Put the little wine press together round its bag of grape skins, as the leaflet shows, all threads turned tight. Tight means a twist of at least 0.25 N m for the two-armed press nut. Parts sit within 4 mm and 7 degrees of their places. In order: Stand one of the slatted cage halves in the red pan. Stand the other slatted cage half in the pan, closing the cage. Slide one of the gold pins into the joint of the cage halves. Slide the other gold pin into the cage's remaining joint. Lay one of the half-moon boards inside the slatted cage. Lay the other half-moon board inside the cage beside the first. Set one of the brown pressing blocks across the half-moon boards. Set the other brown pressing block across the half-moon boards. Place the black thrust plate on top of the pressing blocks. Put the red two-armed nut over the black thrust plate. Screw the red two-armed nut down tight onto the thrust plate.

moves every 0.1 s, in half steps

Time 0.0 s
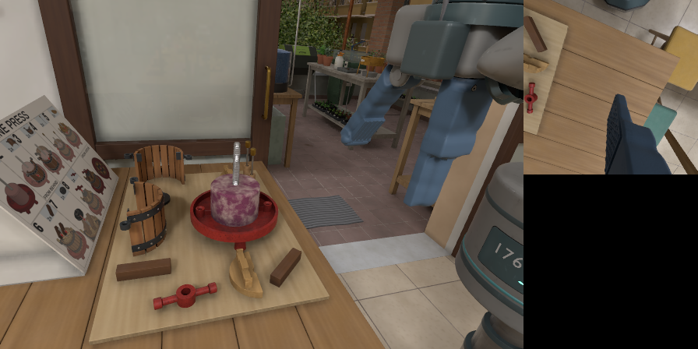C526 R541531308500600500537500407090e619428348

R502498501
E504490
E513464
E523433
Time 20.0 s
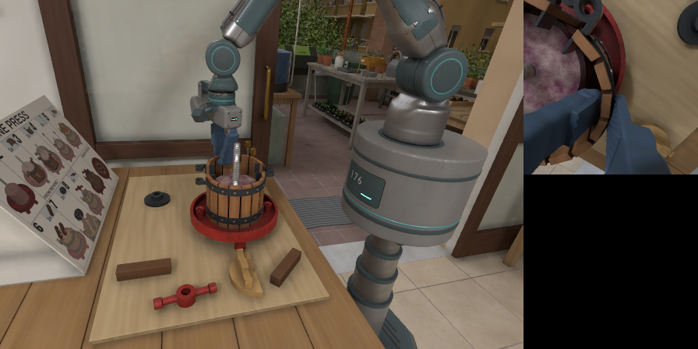C526 R480578423499600500440500580011e542442436

hold
hold
hold
hold
R500496500
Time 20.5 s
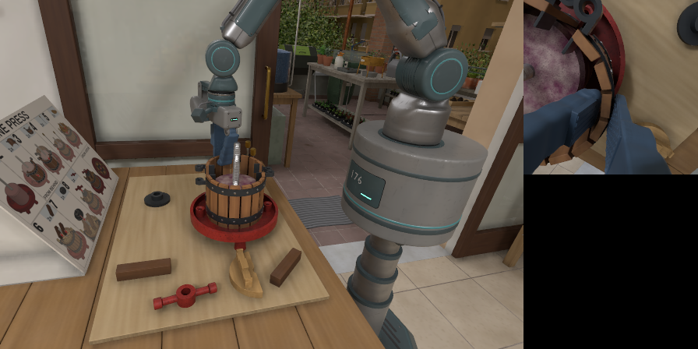C526 R480578423499600500440500580011e542442436

hold
hold
hold
R503506500
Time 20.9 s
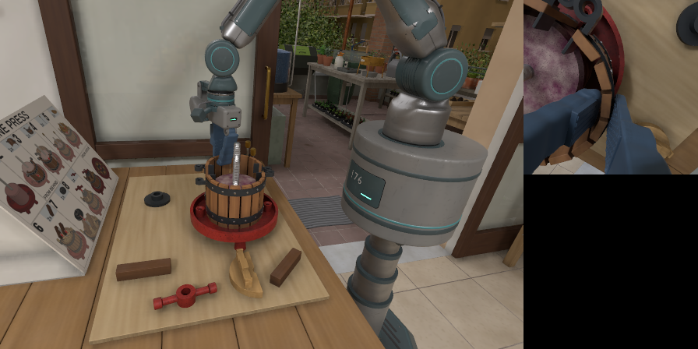C526 R480578423499600500440500580011e542442436

R502514497
R504510495
R504502495
R505496489
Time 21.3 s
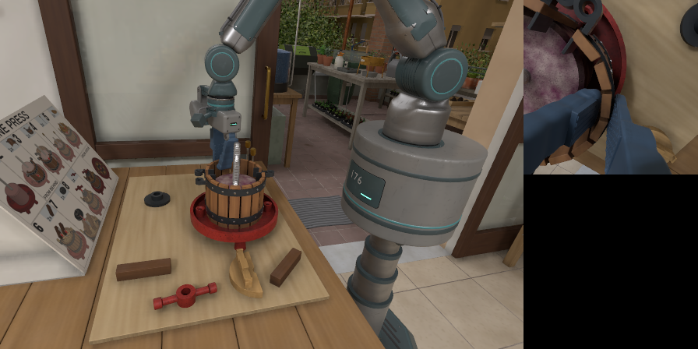C526 R480581422499600500440500580011e541443435

R507496480
R508496479
R507496480
R505498486498500499500
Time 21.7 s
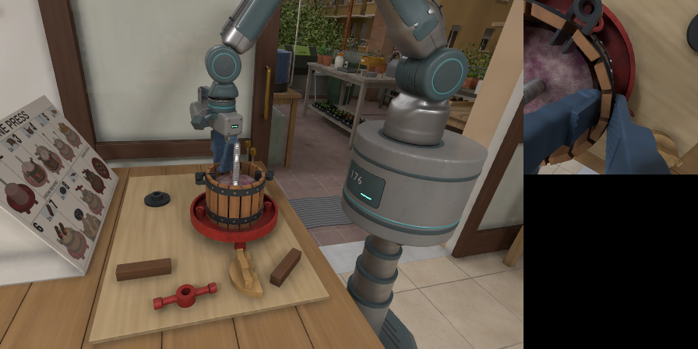C526 R481581418499600500440500580011e541443433

R503498492
hold
hold
R503498500500500500510
R503498500500500500509
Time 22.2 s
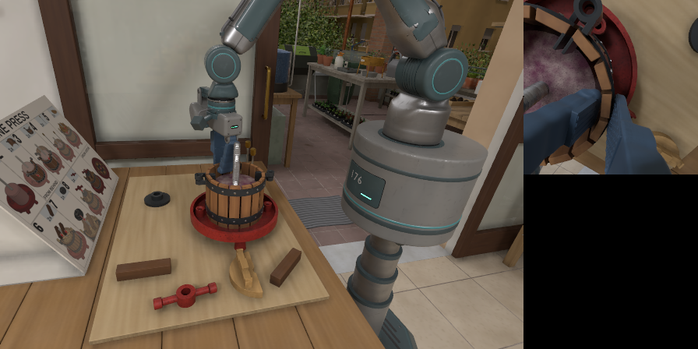C526 R481581418499600500440500580011e541443432

hold
hold
hold
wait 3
R502476501
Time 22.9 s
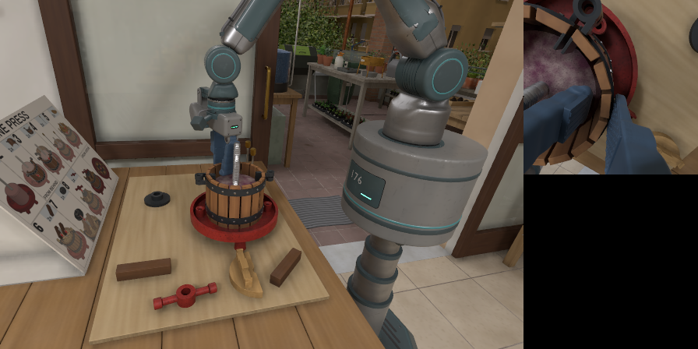C526 R481581418500600499440500580020e541444432

R501454506500496500516
R506444519500480500500
R510450533500462500500
R516470553500436500500
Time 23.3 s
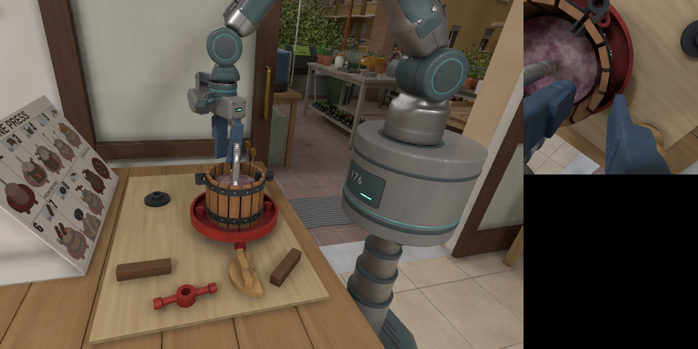C526 R482571421499600499429500571036e547438436

R520490571500414500500
R524504582500402500500
R525508584501398502500
R525510584501396502500
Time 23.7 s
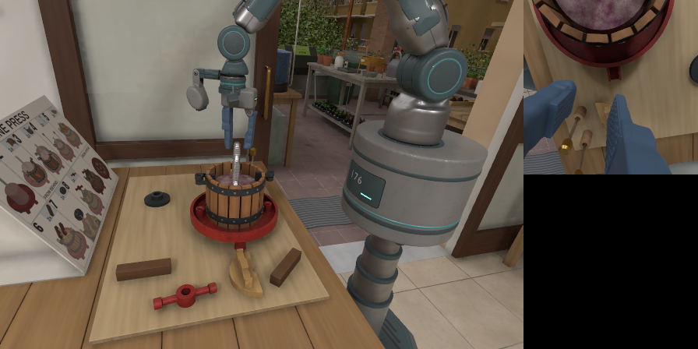C526 R486571438499600499400499509036e549435444

R526510584502396500500
R525512585502396500500
R524512585502396501500
R526512582502396501500
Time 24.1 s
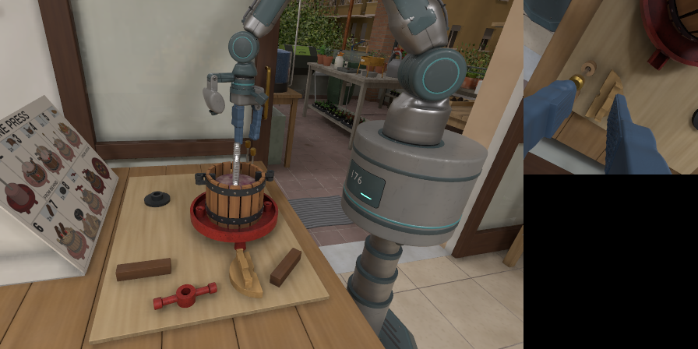C526 R491574457499600499423499436036e550434453

R525510577500400500500
R521506563502420499500
R515504544502444499500
R508500520502470499500
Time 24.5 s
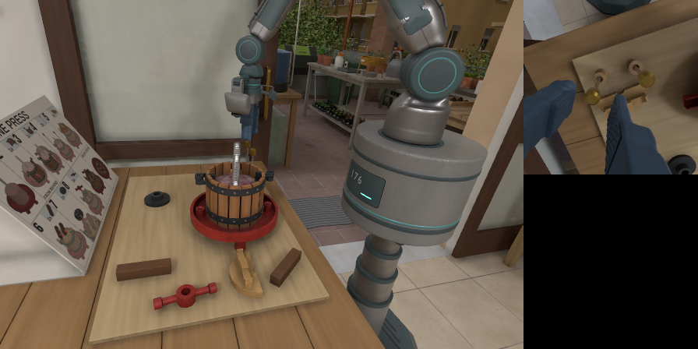C526 R495576471500600499472499404036e550435461

R504498505
hold
hold
hold
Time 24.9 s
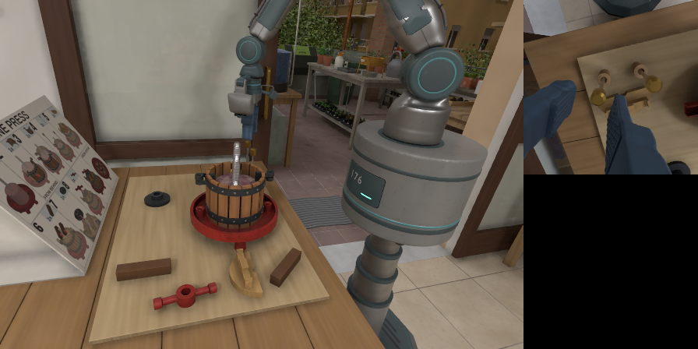C526 R495576472500600500477500403036e550435461

R502516500
R502534500500502502500
R502538501
R505530503
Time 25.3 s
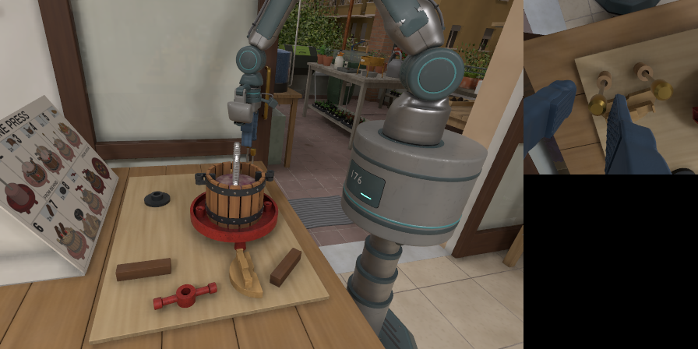C526 R495583472499600500476500403036e546438462

R505516503
hold
hold
R503496497502500500473
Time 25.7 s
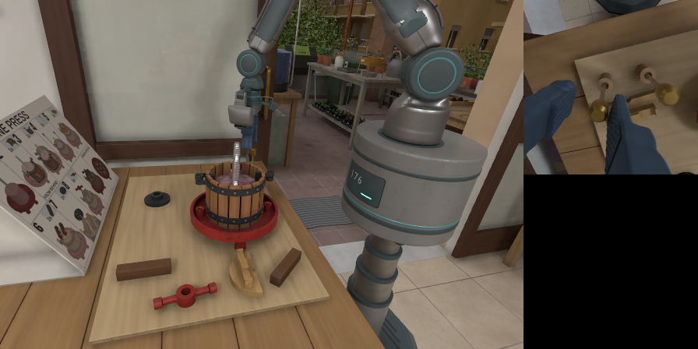C526 R495585472499600500476500403036e545439463

hold
hold
R502498500
hold
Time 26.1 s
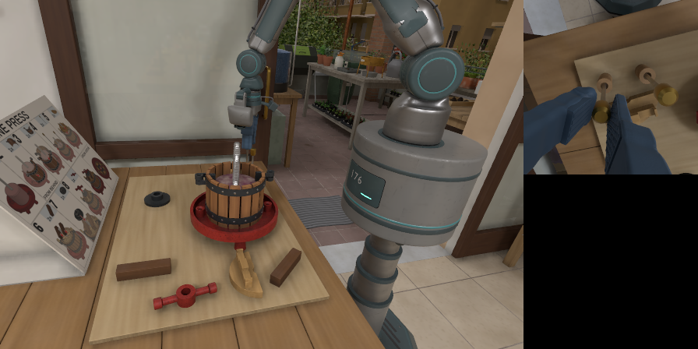C526 R495585472500600500476500403016e545439462

hold
R502474500
R502448500
R504432499
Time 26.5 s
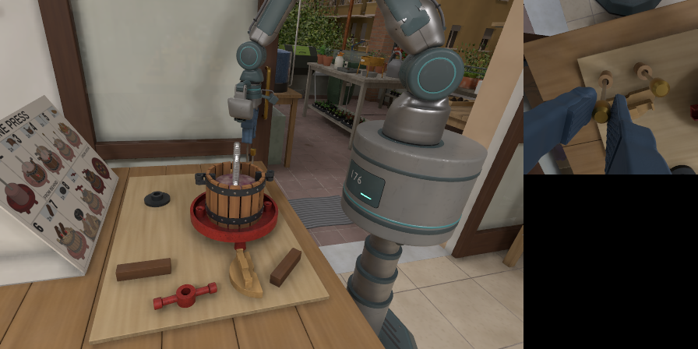C526 R495578472499600500476500403016e548437462

R504428499
R503424495500498500500
R504422491
R505420480500496500500
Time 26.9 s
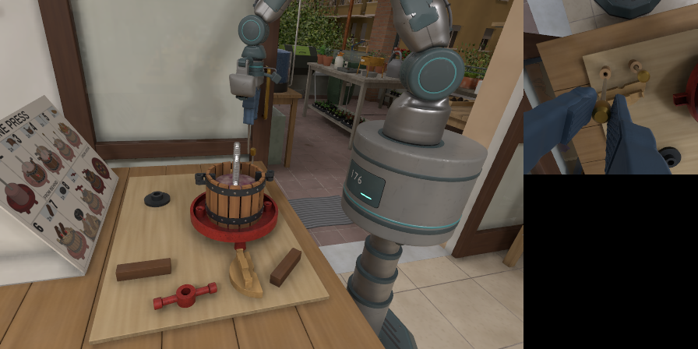C526 R496562471499600500477500403016e559429459

R509420469500494500500
R515422449500490500500
R522430432500486500500
R527444411500480500500
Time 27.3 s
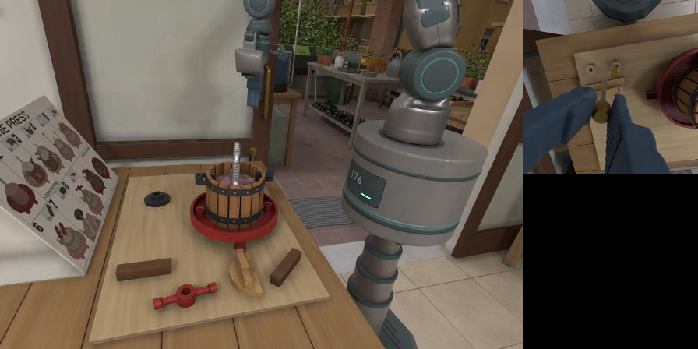C526 R499546459498600501485501401016e571422453

R529460398500478498500
R532474389498476498500
R533484385498476498500
R534494385498476500500
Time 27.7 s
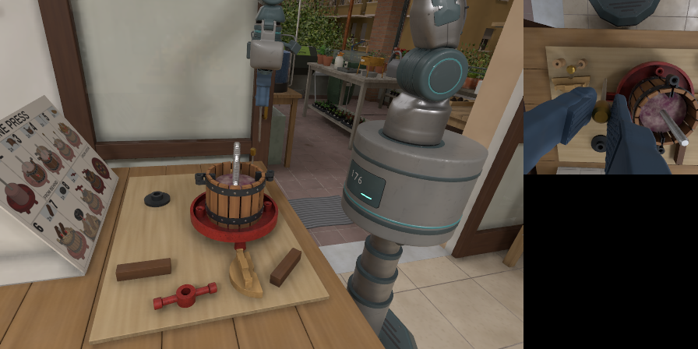C526 R506541435499600501503501400016e580419445

R533502386498474500500
R532506388498476500500
R529510394498478500500
R524510417498482500500
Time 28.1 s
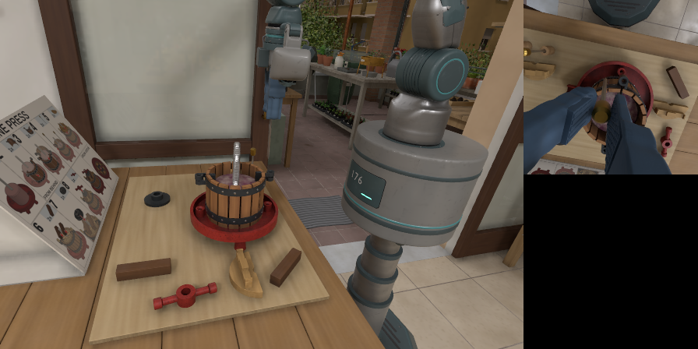C526 R512543412499600502521502402016e581419438

R517508442496488499500
R508504471496494499500
R504500493
hold
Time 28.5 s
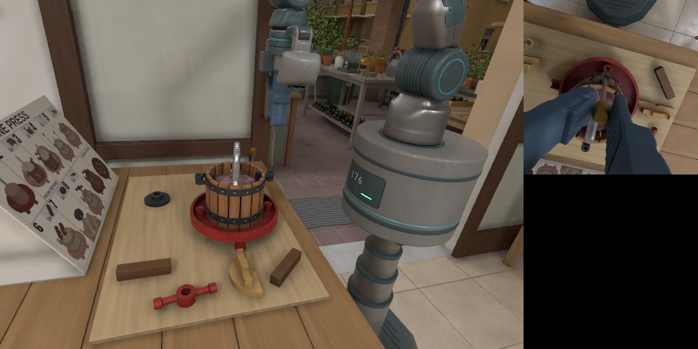C526 R513544406499600500525500403016e581419436

hold
hold
R501506502498500501500
R501514502497500503500
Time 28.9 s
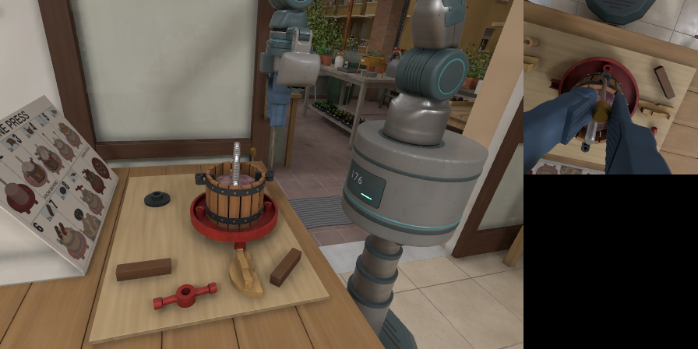C526 R513545407498600499525499403016e581419436

R501516502498500501500
R502516500
R502518500
R502520500
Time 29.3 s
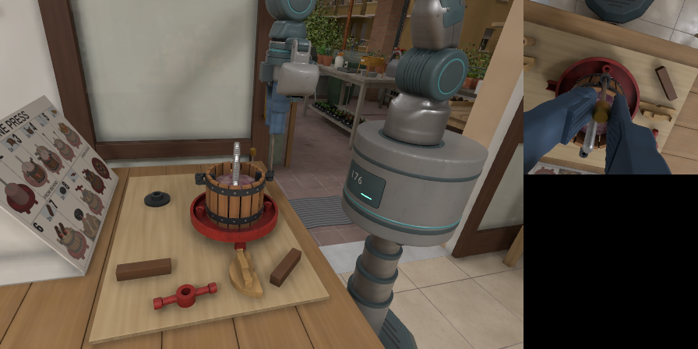C526 R513550407498600498525499403016e578420435

R501526502
R503534503
R502544500
R502552500
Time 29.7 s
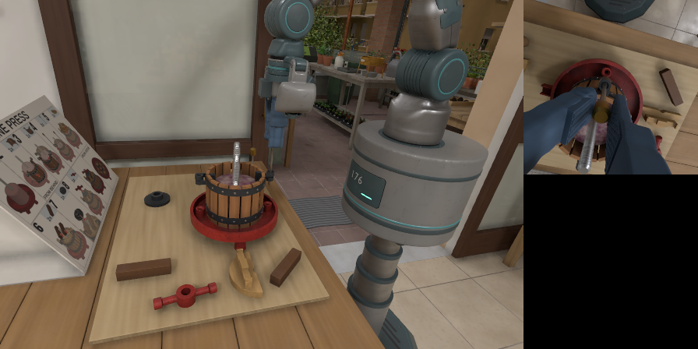C526 R513558407498600498525499403016e573422433

R502552500
R502550500
R504542501
R504534501
